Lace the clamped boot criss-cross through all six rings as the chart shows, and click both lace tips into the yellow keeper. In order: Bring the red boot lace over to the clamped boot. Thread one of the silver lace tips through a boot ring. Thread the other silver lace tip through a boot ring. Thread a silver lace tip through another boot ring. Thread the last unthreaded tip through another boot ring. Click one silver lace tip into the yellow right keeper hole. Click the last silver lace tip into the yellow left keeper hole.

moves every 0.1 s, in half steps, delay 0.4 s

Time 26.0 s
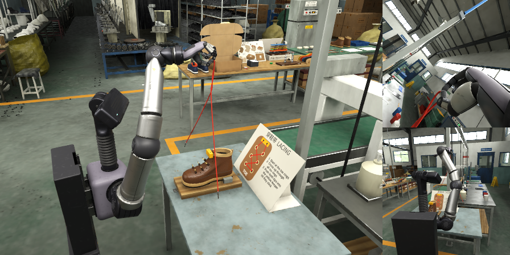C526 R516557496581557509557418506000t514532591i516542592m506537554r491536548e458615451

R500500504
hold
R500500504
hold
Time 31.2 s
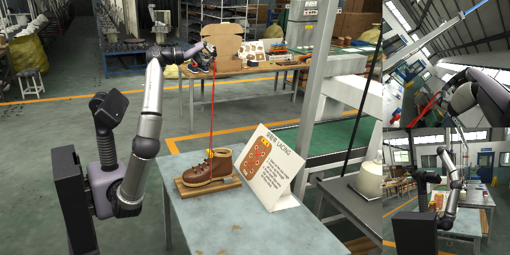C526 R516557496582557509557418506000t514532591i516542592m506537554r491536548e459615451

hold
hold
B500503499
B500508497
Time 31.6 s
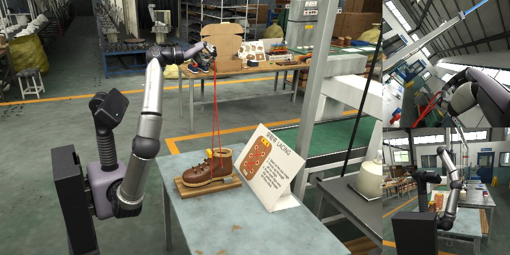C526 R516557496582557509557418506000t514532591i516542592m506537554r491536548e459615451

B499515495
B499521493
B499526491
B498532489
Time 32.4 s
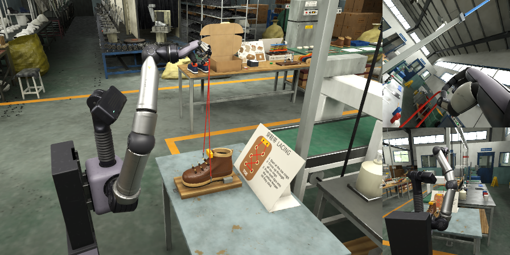C526 R510557503582557506557418505000t514532591i516542592m506537554r491536548e451615461

B498556480
B498559479
B498562479
B498566477
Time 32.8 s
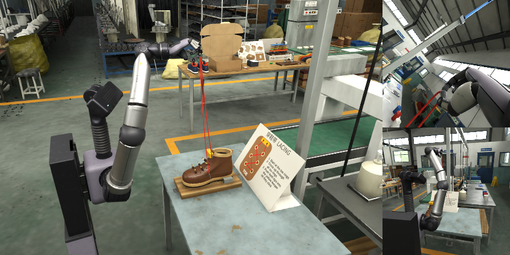C526 R501557516582557502557418502000t514532591i516542592m506537554r491536548e440615476

B498568476
B498570476
B498572475
R500500502 B498573474
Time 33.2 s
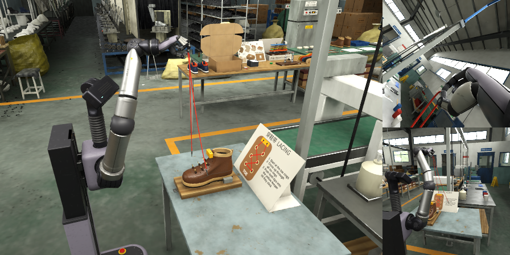C526 R491557533582557497557418498000t514532591i516542592m506537554r491536548e427615498

B497573474
B497573475
B498573475
B498572475
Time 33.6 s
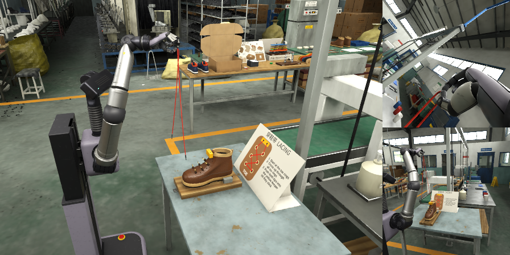C526 R480557554581557490557418494000t514532591i516542592m506537554r491536548e414615524

B498570476
B498568476
B498566477
B497563478
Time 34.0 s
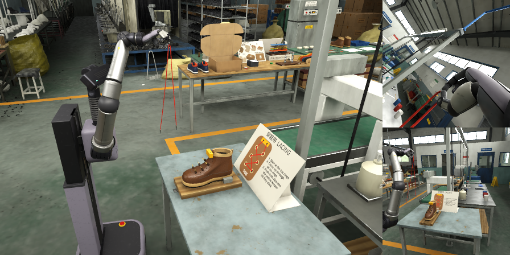C526 R470557577581557484556418489000t514532591i516542592m506537554r491536548e402615551

B498559479
B498556480
B498552482
B498547484
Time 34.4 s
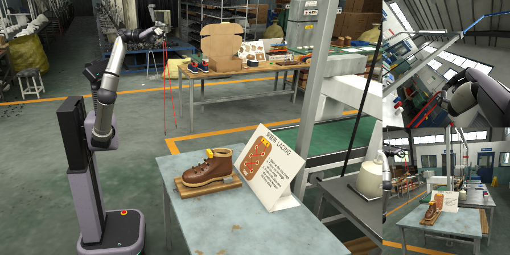C526 R463557598579557479555418485000t514532591i516542592m506537554r491536548e393615576

B498542485
B498538487
B499532489
B499527491
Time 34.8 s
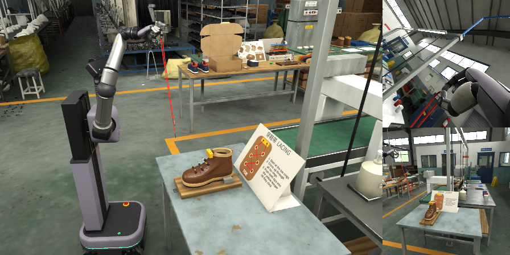C526 R458557615578557474554418482000t514532591i516542592m506537554r491536548e388615597

B499521493
B499515495
B500509496
hold
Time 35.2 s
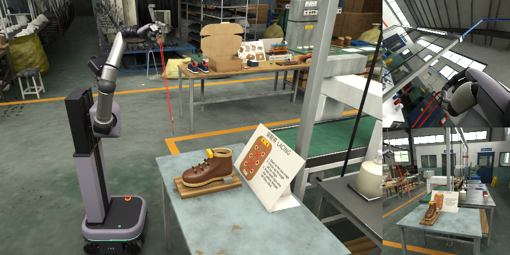C526 R456557625577557471554418480000t514532591i516542592m506537554r491536548e385615610

B504504495
B509510486
B516518476
B523524467
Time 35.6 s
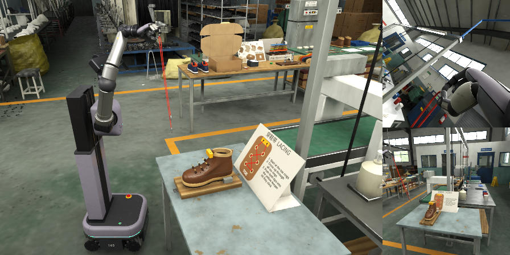C526 R455557629577557470553418480000t514532591i516542592m506537554r491536548e384615614

B529530459
B534535452
B539539446
B543542440
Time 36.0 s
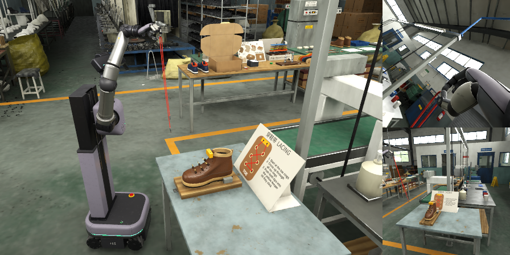C526 R458557628575557466552418476000t514532591i516542592m506537554r491536548e387615619

B546545436
B548547434
B548548432
B548548432
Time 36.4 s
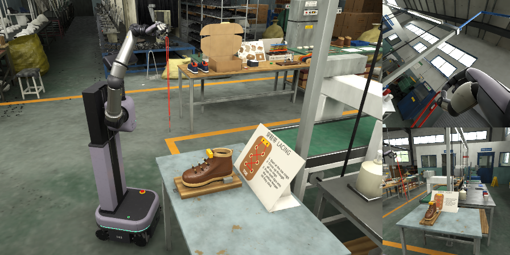C526 R467557626568557454547418468000t514532591i516542592m506537554r491536548e395615629

B548547434
B546545437
B542542440
B538538446
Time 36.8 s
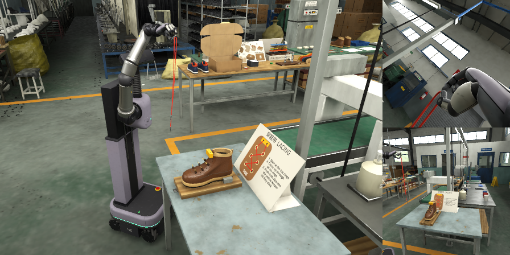C526 R478557623557557441540418459000t514532591i516542592m506537554r491536548e408615640

B534534453
B528529460
B522523468
B516516477
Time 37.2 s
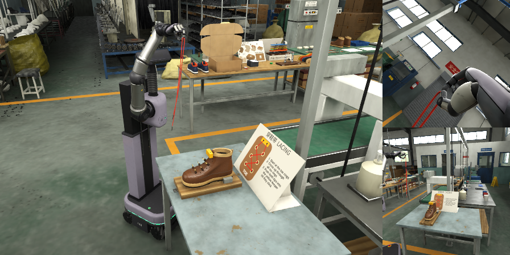C526 R488557618545557432532418452000t514532591i516542592m506537554r491536548e421615648

B509510486
hold
hold
hold
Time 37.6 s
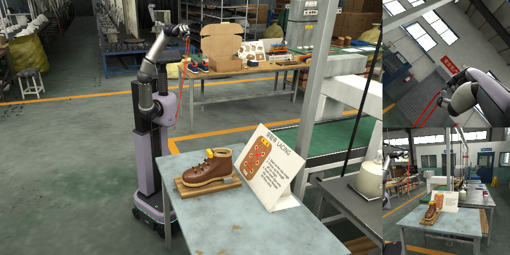C526 R492557614538557427527418449000t514532591i516542592m506537554r491536548e428615651

hold
hold
hold
hold
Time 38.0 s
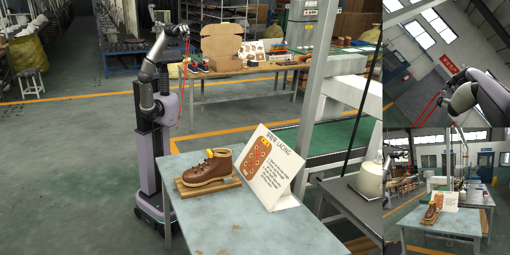C526 R491557614538557427526418449000t514532591i516542592m506537554r491536548e429615651

hold
hold
hold
hold
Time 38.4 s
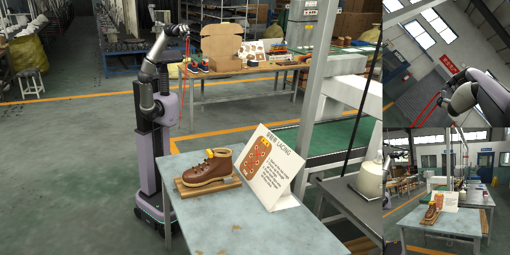C526 R492557614538557427526418449000t514532591i516542592m506537554r491536548e429615651

hold
hold
hold
hold
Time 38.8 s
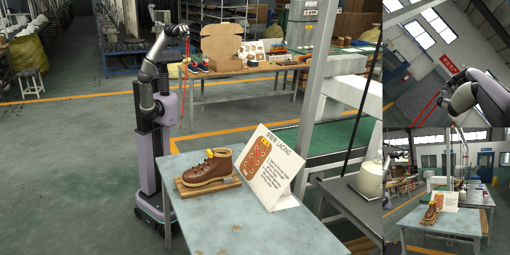C526 R492557614538557427526418449000t514532591i516542592m506537554r491536548e429615651

hold
hold
E506497
E521492
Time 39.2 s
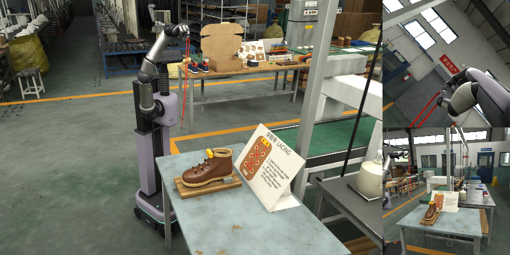C526 R491557614538557427526418449000t514532591i516542592m506537554r491536548e429615651

E535486
E534487
hold
hold
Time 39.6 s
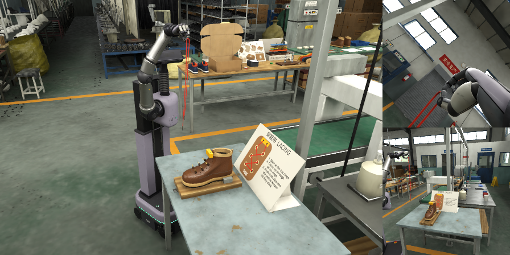C526 R491557614538557427526418449000t514532591i516542592m506537554r491536548e429615651

hold
hold
hold
hold
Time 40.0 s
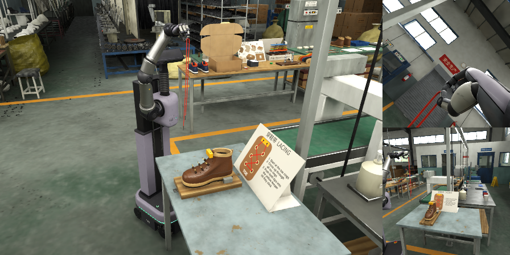C526 R492557614538557427526418449000t514532591i516542592m506537554r491536548e429615651

hold
hold
hold
hold
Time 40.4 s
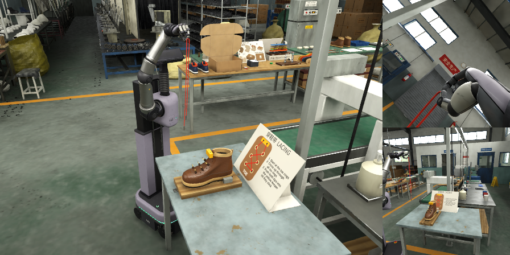C526 R491557614538557427526418449000t514532591i516542592m506537554r491536548e429615651

hold
hold
hold
hold
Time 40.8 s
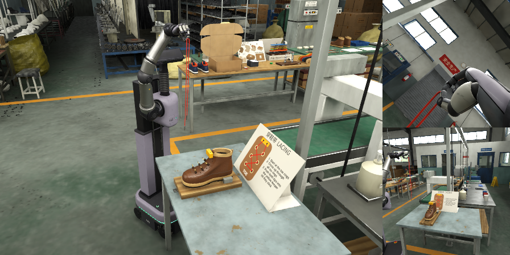C526 R491557614538557427526418449000t514532591i516542592m506537554r491536548e429615651

hold
hold
hold
hold
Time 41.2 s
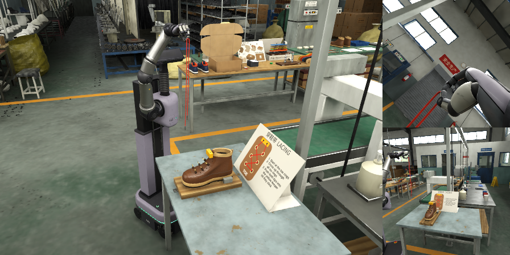C526 R491557614538557427526418449000t514532591i516542592m506537554r491536548e429615651

hold
hold
hold
hold
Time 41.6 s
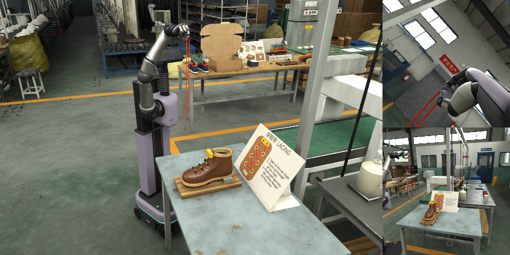C526 R491557614538557427526418449000t514532591i516542592m506537554r491536548e429615651

R507502504
R529522513502498501500
R555546525503496502500e507508481
R576564533505494503500e517512473
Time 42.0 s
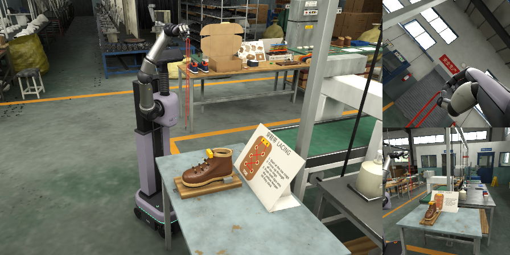C526 R491557614538557427526418449000t514532591i516542592m506537554r491536548e429615651

R586572537505492503500e522512472
R589574539505492503500
R589574539507492504500
R589576539507492504500
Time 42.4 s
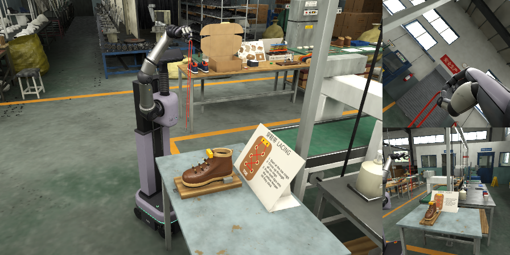C526 R498563616538558428528419449000t514532591i516542592m506537554r491536548e430616649

R589576539507492504500
R591576540507492504500e541508495
R591576540505492503500e546510498
R591576540505492503500e549510500
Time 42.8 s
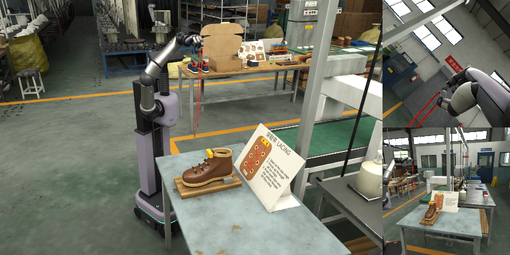C526 R512575622540561432532421447000t514532591i516542592m506537554r491536548e434617646

R590576541505492503500e552512504
R588574540507492504500
R588574540507492504500
R589574539507492504500
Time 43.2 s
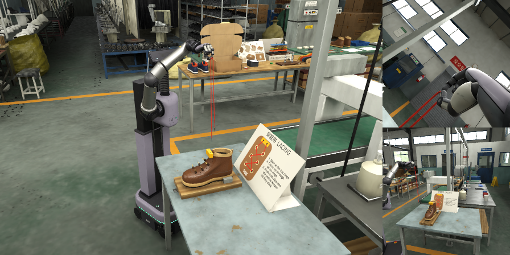C526 R526587628541564436535423446000t514532591i516542592m506537554r491536548e441619646

R587576538505492503500
R582578534505492503500
R573576531505492503500
R553574521507494504500
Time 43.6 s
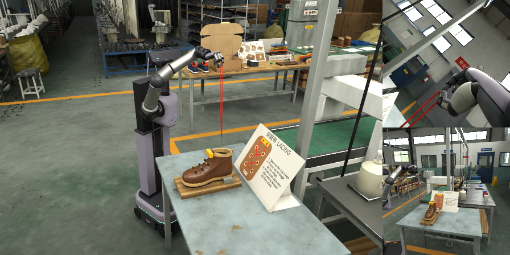C526 R540599634543567440539426445000t514532591i516542592m506537554r491536548e449621647

R530570512507496504500
R506564501507496504500
R486560492506498506500
R473558483506500506500
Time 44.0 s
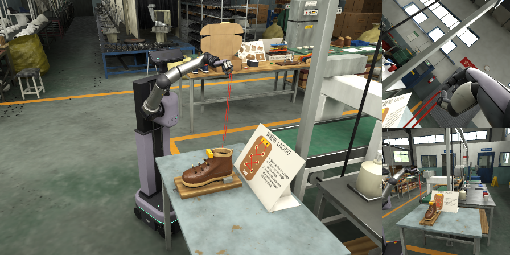C526 R552611639543570443543429444000t515532591i516542592m506537554r491536548e457623649

R463558477506500506500e467510454
R456556475507500504500
R451554472508500505500
R443554467510502506500
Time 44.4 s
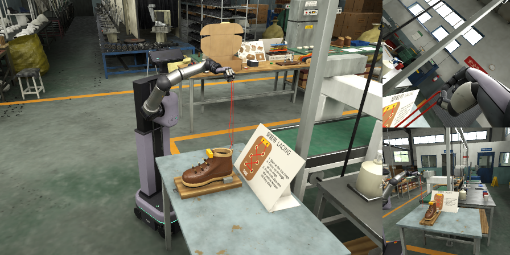C526 R552622638542573446545432443000t515532591i516542592m506537554r491536548e455624645

R434554462511504509500
R426552456513508510500e441518451
R419550452514510511500e436522451
R414548449516510512500e431526452
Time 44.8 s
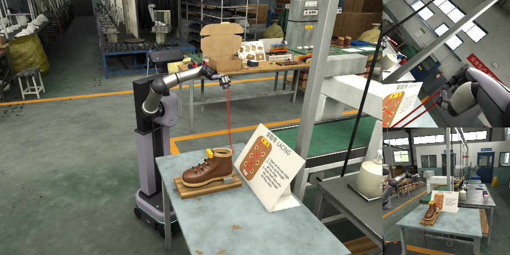C526 R545631634540576449547435440000t515532591i516542592m506537554r491536548e448626637

R412546448517510511500e427528455
R410546449517510511500e425532458
R410546449516510512500e424534463
R410546449516510512500e423538464
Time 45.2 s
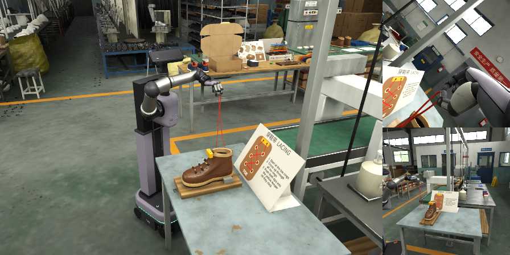C526 R532639626534582453547442434000t515532591i516542592m506537554r491536548e438629629

R411546447516510512500e424542467
R412548448517510511500
R414550449517510511500
R417556451518510513500
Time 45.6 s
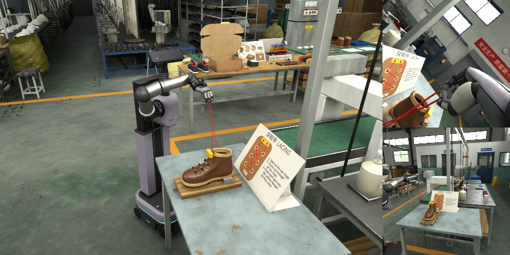C526 R517647618527587459547451426000t515532591i516542592m506537554r491536548e426634623

R424564455518508513500
R431578460519508512500
R439594462520508510500
R446606466520506510500
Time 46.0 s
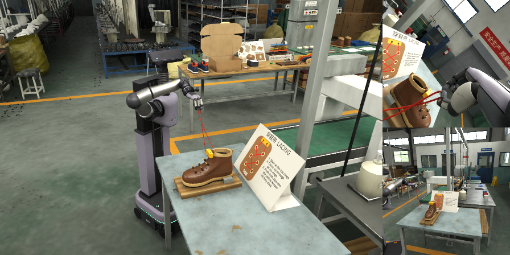C526 R503655609520592466545461420000t515532591i516542592m506537554r491536548e414642619

R452616470521506511500
R456620473521506511500e458572488
R456622473521506511500
R456622473521506511500
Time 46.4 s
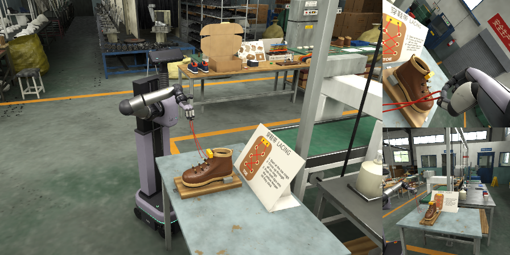C526 R492669603513596476544472415000t515532591i516542592m506537554r491536548e404652616

R456622473521506511500
R455622474521506511500
R456622473520506510500
R456620475515508509500
